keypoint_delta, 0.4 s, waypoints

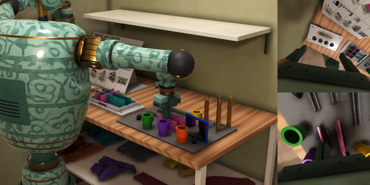R 109 642 1488, -1 100 0, 79 0 61, 3. L -405 365 2058, 0 100 0, 88 0 -47, 110. Base. Camera 685, 0 33 94, 100 1 0

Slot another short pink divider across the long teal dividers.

R495475507506500502500499496 L500500500 B500500500
